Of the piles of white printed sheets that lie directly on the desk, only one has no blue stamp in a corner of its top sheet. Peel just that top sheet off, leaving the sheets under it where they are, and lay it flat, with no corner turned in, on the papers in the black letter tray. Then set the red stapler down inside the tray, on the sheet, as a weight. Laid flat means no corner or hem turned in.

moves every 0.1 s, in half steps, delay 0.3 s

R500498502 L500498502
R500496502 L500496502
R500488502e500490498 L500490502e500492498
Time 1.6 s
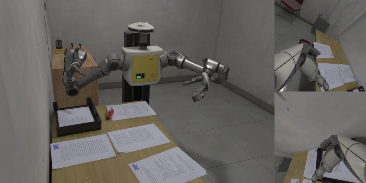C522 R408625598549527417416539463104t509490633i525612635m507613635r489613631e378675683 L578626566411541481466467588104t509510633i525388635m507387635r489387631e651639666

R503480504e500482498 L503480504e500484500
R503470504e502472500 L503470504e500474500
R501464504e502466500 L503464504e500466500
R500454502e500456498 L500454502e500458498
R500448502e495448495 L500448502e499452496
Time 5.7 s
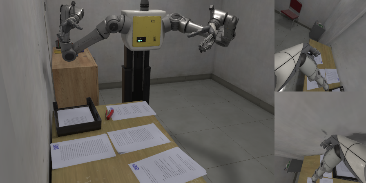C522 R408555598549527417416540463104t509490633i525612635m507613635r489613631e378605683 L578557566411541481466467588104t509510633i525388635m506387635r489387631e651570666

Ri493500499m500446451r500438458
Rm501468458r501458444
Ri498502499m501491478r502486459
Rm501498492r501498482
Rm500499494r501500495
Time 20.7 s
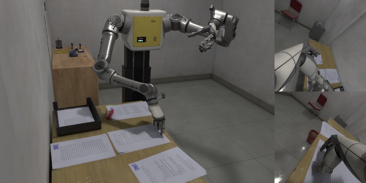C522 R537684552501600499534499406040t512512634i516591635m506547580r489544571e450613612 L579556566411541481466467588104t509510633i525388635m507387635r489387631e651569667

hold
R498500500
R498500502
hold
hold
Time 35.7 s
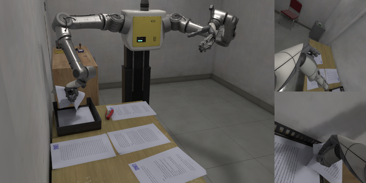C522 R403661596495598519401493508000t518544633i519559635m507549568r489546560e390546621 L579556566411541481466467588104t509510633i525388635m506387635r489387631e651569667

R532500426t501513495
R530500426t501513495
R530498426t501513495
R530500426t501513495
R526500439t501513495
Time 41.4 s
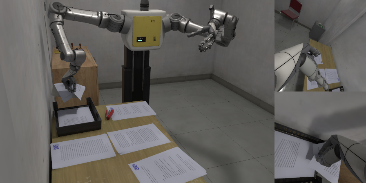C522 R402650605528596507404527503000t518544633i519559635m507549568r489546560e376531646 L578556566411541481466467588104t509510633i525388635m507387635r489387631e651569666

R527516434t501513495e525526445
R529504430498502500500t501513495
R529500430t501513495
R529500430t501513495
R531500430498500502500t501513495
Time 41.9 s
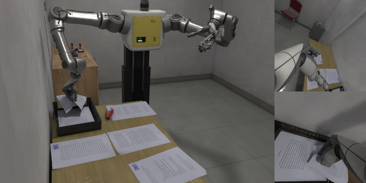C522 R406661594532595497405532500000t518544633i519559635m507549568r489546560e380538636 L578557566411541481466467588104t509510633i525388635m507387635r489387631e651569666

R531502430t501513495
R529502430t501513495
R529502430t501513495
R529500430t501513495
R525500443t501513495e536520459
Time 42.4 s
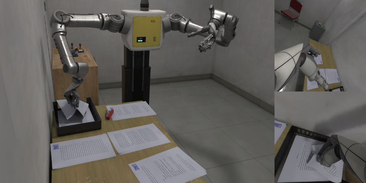C522 R413662576531595496405531500000t518544633i519559635m507549568r489546560e387545625 L579556566411541481466467588104t509510633i525388635m507387635r489387631e651569667

R515498469t501513495e526506473
Rt501513495e514504485
Rt501513495
Rt501513495
Rt501513495
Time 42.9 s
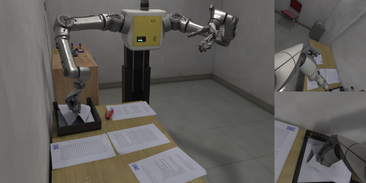C522 R418663562531595496405531500000t518544633i519559635m507549568r489546560e393548617 L578557566411541481466467588104t509510633i525388635m507387635r489387631e651570666

Rt501513495
R502498502t501513495
R502498502t501513495
Rt501513495
Rt501513495
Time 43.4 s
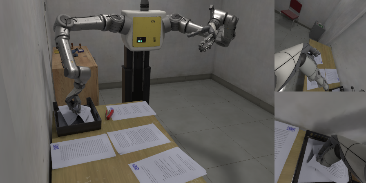C522 R418663562531595495405531500000t518544633i519559635m507549568r489546560e393548618 L578556566411541481466467588104t509510633i525388635m507387635r489387631e651570666

Rt501513495
Rt501513495
Rt501513495
R502498502t501513495
R506506501502498498500t501513495
R512516498503496491500t501513495
R516522497504496489500t501513495
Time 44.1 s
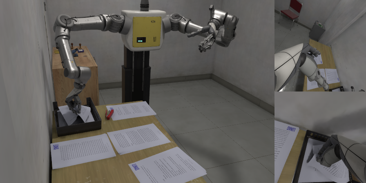C522 R418663562531595495405531500000t518544633i519559635m507549568r489546560e393548618 L578556566411541481466467588104t509510633i525388635m506387635r489387631e651570666

R516524497504496487500t501513495
R511524496503496493500t501513495
R507524493500496502500t501513495
R501522492500498510500t501513495
R496522490499500516500t501513495
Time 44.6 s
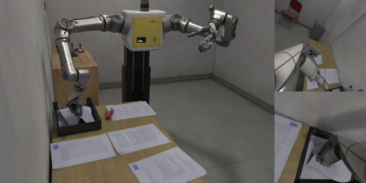C522 R421668561537593499407537499000t518544633i519559635m507549568r489546560e394552616 L578556566411541481466467588104t509510633i525388635m507387635r489387631e651570666

R494522489497500519500t501513495
R494524491497498519500t501513495
R497524492497498521500t501513495
R503524493498498523500t501513495
R507524495500498524500t501513495
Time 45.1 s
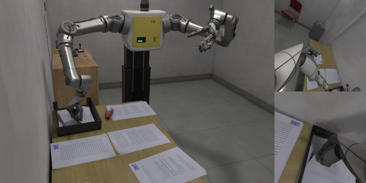C522 R421674559529596500404529497000t518544633i519559635m507549568r489546560e399557612 L579556566411541481466467588104t509510633i525388635m506387635r489387631e651570666

R510524496502496522500t501513495
R508516499501498516500t501513495
Rt501513495
Rt501513495
Rt501513495
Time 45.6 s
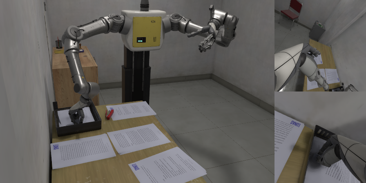C522 R421682556510599501401510494000t518544633i519558635m507549568r489546560e410564604 L579557566411541481466467588104t509510633i525388635m507387635r489387631e651570666

Rt501513495
Rt501513495
Rt501513495
Rt501513495
Rt501513495
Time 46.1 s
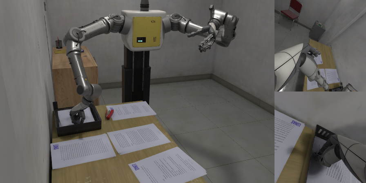C522 R421682556508600501400508495000t518544633i519558635m507549568r489546560e411564604 L579556566411541481466467588104t509510633i525388635m507387635r489387631e651570667

R500496502t501511496i501488495m500500501
R500494502t500504499i499495498m500499505r500499504
R500492502t499495501i499504501m500499509r500500507
R500490502t498490501i498509501m500499510r500498510
R500490502t498492501i498507501r500498507
R500492502t499493500i498507500
R500488502t500498500i500502500m500500502
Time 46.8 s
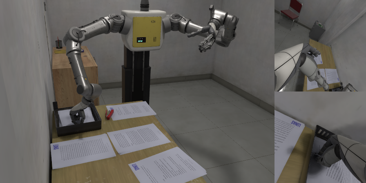C522 R421682556508600501400508495000t517539634i518562635m507547577r489545568e411563604 L579556566411541481466467588104t509510633i525388635m506387635r489387631e651570666

R501480504t499496500i499504500
R503470504t500498500i500502500
R502462502t499495500i499505500
R500446502t500498500i500503500
R500426502t499495500i500505500
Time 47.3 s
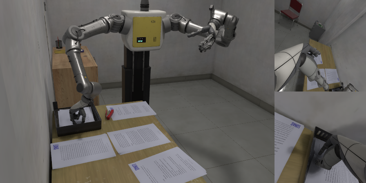C522 R421678556508600500400508494010t515532634i516569635m507547581r489543571e409561605 L578556566411541481466467588104t509510633i525388635m506387635r489387631e651570666

R500410502t500498500i500502500
R500406502t499495500i500505500
R501426504t499493500i500507500
R503460504t499490500i500510500
Rt498489500i499511500
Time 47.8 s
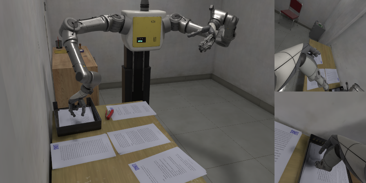C522 R420659556508600500400508494018t515527634i516575635m507547581r489543571e403548608 L579556566411541481466467588104t509510633i525388635m506387635r489387631e651570666

Ri500508500
Ri500504500
R500498502
Rt500499500i500501500
Rt499494501i502507502m499501512
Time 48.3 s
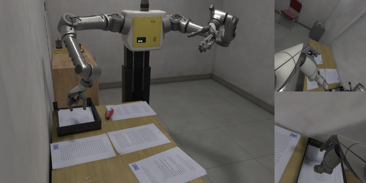C522 R421655556508600501400508495037t513514634i516588635m507547581r489543571e402546610 L579557566411541481466467588104t509510633i525388635m506387635r489387631e651570666

Rt498486501i505512502m498512534
Rt497481499i506519499m499543549
Rt498484498i507515498m501557538
Ri505510498m502549517
Ri503504499m501527503
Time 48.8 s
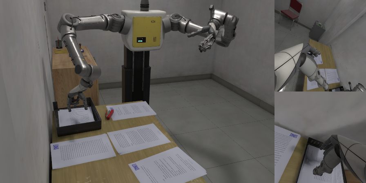C522 R420655556508600501400508495057t511503635i520599637m505553607r489543571e402546610 L579556566411541481466467588104t509510633i525388635m507387635r489387631e651570666

Rt500499500
hold
R514498524496500501500t500502501i500498501m500499500
R535498563488502502500
R552498592480504503500t501504501i500496501m500497500e498488502
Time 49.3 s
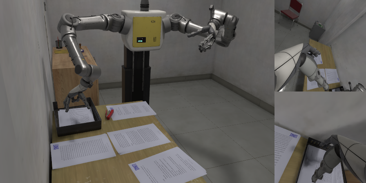C522 R421655556508600501400508495104t509490633i526612635m507612635r489543571e402546610 L578556566411541481466467588104t509510633i525388635m507387635r489387631e651570666

R560498603479504506500t500501500i500499500m500499500
R563498605481504505500t500506502i500497501m500497501r500500498
R562502603481504505500t500499500i500499500m500497500r500500501
R560502601481504505500t500501500i500496500m500496500r500500501
R560502601481506505500t500499499i500500499m500496499r500500501
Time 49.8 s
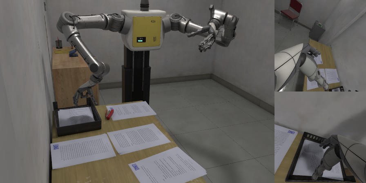C522 R431655574505599487400505496100t509493634i526609636m507610635r489543571e401543610 L579556566411541481466467588104t509510633i525388635m506387635r489387631e651569667

R560502603480506503500t500502499i500500498m500496500
R560504603480504503500t501503500i500499498m500496500
R560504603481504505500t501504500i500496498m500495500e588576454
R560504603481504505500t501505500i500500499e621576449
R557514598483504505500i500498500m500496500e648576452
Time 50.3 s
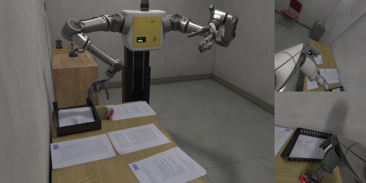C522 R448655601501594467400500499090t510497634i525602636m506603635r489543572e412556603 L579556566411541481466467588104t509510633i525388635m506387635r489387631e651569666

R549534585485504505500t501504500i500497500e656578465
R535538559489504504500t500503500i500498500m500498500e625562483
R515522530t500510501i500495501m500495500r500500497e564532495
Rt500501500i501500500m501500500r500500499
Rr500500501
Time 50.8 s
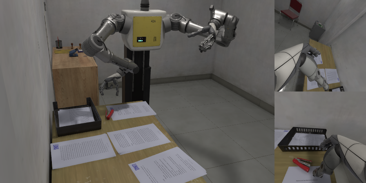C522 R460660622496588453400497503078t511503634i525598636m506598635r489543572e445575593 L579557566411541481466467588104t509510633i525388635m506387635r489387631e651569666

Ri500501499m500502500
R500500502r500500501
hold
R500500500
hold
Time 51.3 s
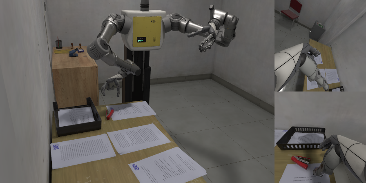C522 R461661623496588453400497503076t511505634i526597635m507597635r489543571e447576593 L579556566411541481466467588104t509510633i525388635m507387635r489387631e651569667

R498500500
hold
hold
R499508482t500501500i500497500m500498500
R497518460500498500500t501505500i500494500m500495500
R495524448m500495500
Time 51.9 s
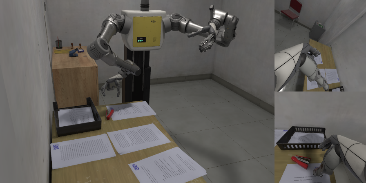C522 R461661623496588453400497503076t511504634i526597635m507597635r489543571e447576593 L579556566411541481466467588104t509510633i525388635m507387635r489387631e651569667

R493522448500498500500t501504500m500496500
R495522450t500503500i500497500
R496522452500498500500t500510500i500495500m500495499r500500498
R496524454t500501500i500499500m500499500r500500499
R495528456i500502500m500501500r500500501
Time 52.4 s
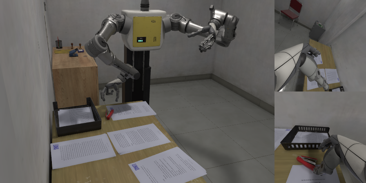C522 R460666612496588453400497502066t512509634i526591635m507592635r489543571e444572592 L579557566411541481466467588104t509510633i525388635m506387635r489387631e651569666

R496536464r500500501
R496540474
R499544480
R499544484
R498538490
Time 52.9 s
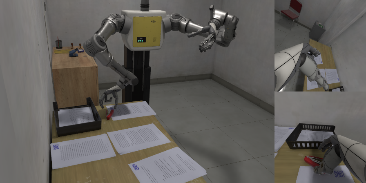C522 R459674601496588453400496501063t512511634i526590635m507591635r489543571e442571593 L579556566411541481466467588104t509510633i525388635m506387635r489387631e651569667

R497530496
R500516500
hold
Rt500502500i500498500m500498500
R498500502500498500500t501505500i500495500m500495500
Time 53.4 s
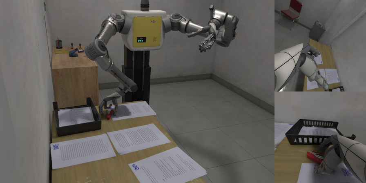C522 R459684598496588453400496501064t512511634i526591635m507591635r489543571e444578594 L579556566411541481466467588104t509510633i525388635m507387635r489387631e651569667

Ri500495500
Rt501505500i500495500m500495500
R500500500t501504500i500495500m500495500
Rt501504500i500495500m500495500
Rt501504500i500495500m500495500
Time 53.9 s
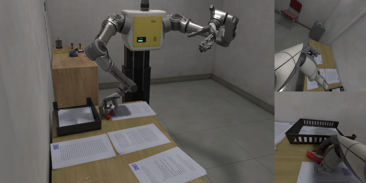C522 R459685598497588453400496500055t513515634i525585635m507587635r489543571e444578594 L579556566411541481466467588104t509510633i525388635m507387635r489387631e651569667

Rt501504500i500496500m500495500
Rt501504500i500496500m500495500
Rt501504500i500496500m500495500
Rt501503500i500496500m499495500
Rt501503500i500496500m499495500
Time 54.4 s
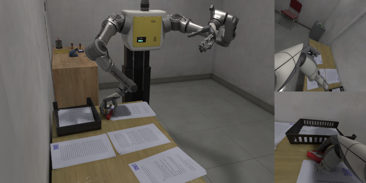C522 R459685598496588453400496500043t514521634i525578635m507582635r489543571e444578594 L579556566411541481466467588104t509510633i525388635m507387635r489387631e651569667

Rt501504500i500501500m499495500
Rt500499500i500501500
Rt500499500i500499500m500500501
Rt500507499i500495499m500497499r500500499
Rt501516497i499492498m500493498r500500497
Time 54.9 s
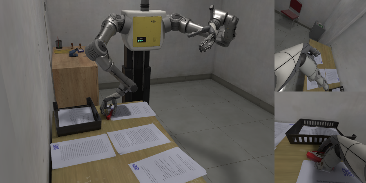C522 R459684598496588453400496500037t514524634i526576635m507577635r489543571e444578594 L579556566411541481466467588104t509510633i525388635m507387635r489387631e651569667

Rt502521495i499490498m499490497r500500497
Rt501518495r500500497
Rt500510498m500494499r500500497
Rt500511498i499490498r500500497
Rt500513497m500493498r500500497
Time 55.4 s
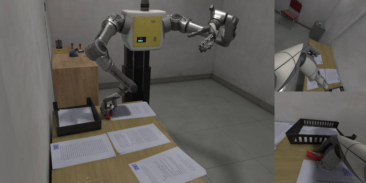C522 R459685597496588453400496500027t515530633i526573635m507574634r489543568e444578594 L579556566411541481466467588104t509510633i525388635m506387635r489387631e651569667

Rt500513497i499492498m499495498r500501497
R500498502t500511497i499494498m499496499r500501497
R500486502t500511497r500501497
R498472502t499511497r500501498
R498452502t499511498
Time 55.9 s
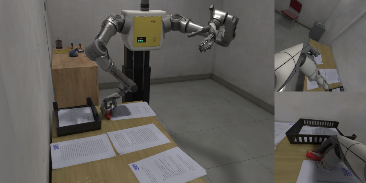C522 R459685597497588453400496500027t515528634i526571635m507572634r489544564e444578594 L579556566411541481466467588104t509510633i525388635m506387635r489387631e651569667

R500438502t499511498r500502499e494450489
R500426500t499513496i499492498e492440489
R500424500t500516496m500495498e488440492
R498422500t500518495i499491498m500494498e483440495
R498426502t499517496e485444496
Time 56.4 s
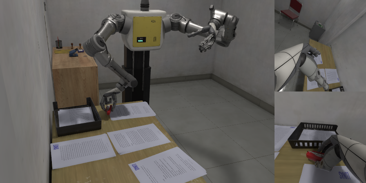C522 R459674598497588453400497500028t515528634i526572635m506573635r489546561e442571593 L579556566411541481466467588104t509510633i525388635m507387635r489387631e651569667

R498452502t499518495i498489497m500492497e491462497
Rt499518495
Rt499518495m500492498
R500500502t499518495i499489497
R492498503t499518495
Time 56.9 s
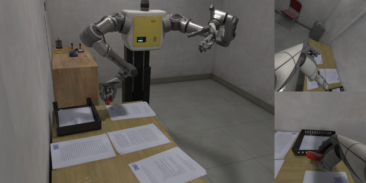C522 R459658597497588453400497500027t515529634i525571635m507572634r489547560e438557592 L579556566411541481466467588104t509510633i525388635m507387635r489387631e651569667

R454498504t499518495
R410498505t499518495
R385498506t499518495
R381498506t499518495
R383498504t499518495
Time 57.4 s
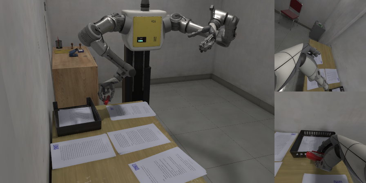C522 R450658598497588453400496500026t515529634i526571635m507572635r489547560e431555594 L579557566411541481466467588104t509510633i525388635m506387635r489387631e651569667

R385498506t499518495e396472558
R385498506t498518495e389478574
R387502505t498518495e398482578
R399520505t498518495e433492556
R419542504t498518495e461520535
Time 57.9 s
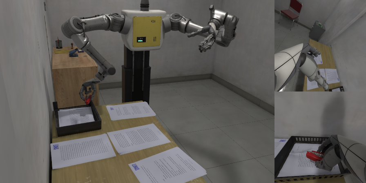C522 R420659599497589454400497500026t515529634i526571635m507572635r489547560e405547607 L579557566411541481466467588104t509510633i525388635m506387635r489387631e651569667

R454562502t498518495e482546513
R480572501t498518495
R496572503t498518495
R501568504t498518495
R503552506t498518495
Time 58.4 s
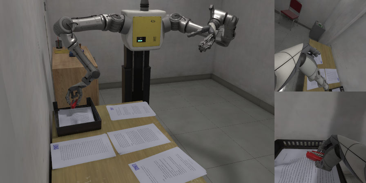C522 R403669599497588453400497500026t515529634i526571635m507572635r489547560e394550617 L578556566411541481466467588104t509510633i525388635m506387635r489387631e651569666

R503534504t498518495
R502514502t498518495
Rt498518495
Rt497518495
Rt497518495
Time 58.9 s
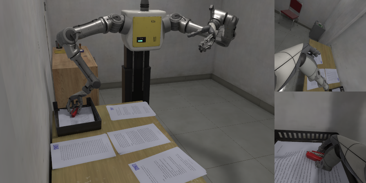C522 R403683599497588453400496500026t515529634i526571635m507572635r489547560e399565613 L578556566411541481466467588104t509510633i525388635m507387635r489387631e651569666

Rt497518495
Rt497518495
Rt497518495
R500496502t497518495
Rt497518495
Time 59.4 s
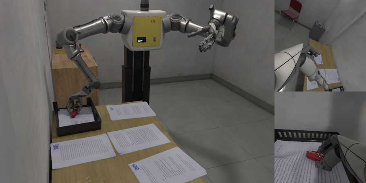C522 R403683599497588453400496500026t515529634i526571635m507572635r489547560e399565613 L579556566411541481466467588104t509510633i525388635m506387635r489387631e651570666

Rt497518495
Rt497518495
Rt497518495
Rt498509498i499495499m500496499
Rt500501500i500499500m500499500
Rt500499500i500501500m500501500
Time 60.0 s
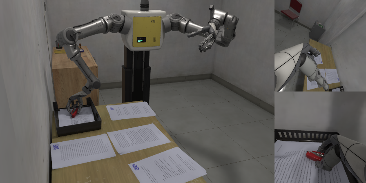C522 R403683599497588453400497500026t515529634i526571635m507572635r489547560e399564613 L579556566411541481466467588104t509510633i525388635m507387635r489387631e651570666

hold
Rt500502499i500501499m500500499
Rt500502499m500500499
Rt500499499i500505500m500503499
Rt499495500i500509501m499508500r500498505
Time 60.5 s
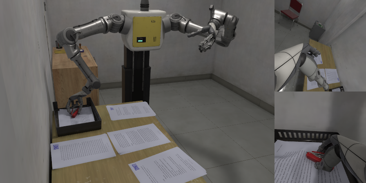C522 R403683599497588453400497500034t514524634i526573635m508575636r489547560e399564613 L579556566411541481466467588104t509510633i525388635m507387635r489387631e651570666

Rt499491500i499512501m499512500r500497507
Rt498489500i500511500m499511500r500497507
Ri500508500m500508500r500499506
hold
Rm500501500
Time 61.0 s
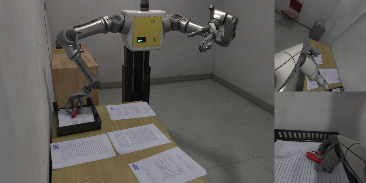C522 R403683599497588453400497500052t513517634i526585636m507586635r489544566e399564613 L579556566411541481466467588104t509510633i525388635m507387635r489387631e651570666

Rr500500501
R501486504
R501468508
R502444510t499497500i500503500m500503500
R500420514e475436519
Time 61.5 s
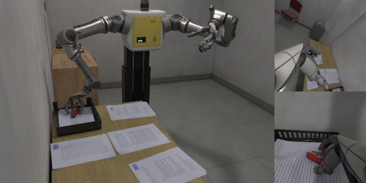C522 R403683599497588453400497500064t512511634i526591636m507591635r489544571e399564613 L579556566411541481466467588104t509510633i525388635m507387635r489387631e651570666

R503404518i500503500e472422525 Le497498496
R506396523t499496500i500505500m500505500e467418534
R515396530t500497500i500503500m500503500e467428542
R523396537t499495500i500505500m500505500e471436544
R534404545t500498500i500502500m500502500
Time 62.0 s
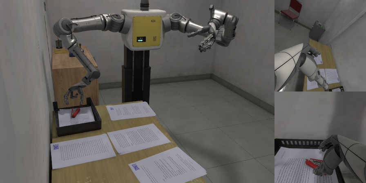C522 R403665602497588453400497500070t512508634i526594636m507594635r489543571e393551617 L578557566411541481466467588104t509510633i525388635m506387635r489387631e651569667

R541410552t499495500i500504500m500504500
R536432543t499493500i500507500m500507500
R521466525t498491500i500509500m500510500
Rt498490499i499507500m500511500
R500500502i499506499
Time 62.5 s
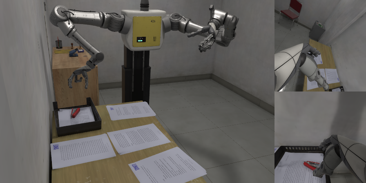C522 R411639613497589454400497500086t510500634i526602636m507602635r489543571e385535629 L579556566411541481466467588104t509510633i525388635m506387635r489387631e651569667

Ri500504499
hold
hold
hold
hold
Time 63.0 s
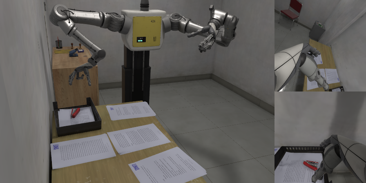C522 R412639614497588453400497500104t509490633i526613635m507613635r489543571e385535629 L578556566411541481466467588104t509510633i525388635m506387635r489387631e651569667

hold
hold
hold
hold
hold
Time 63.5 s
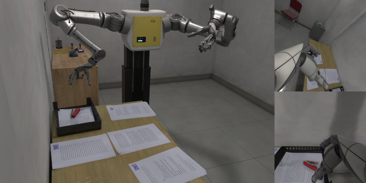C522 R412639614497588453400497500104t509490633i526613635m507613635r489543571e385535629 L579556566411541481466467588104t509510633i525388635m507387635r489387631e651569667

hold
hold
hold
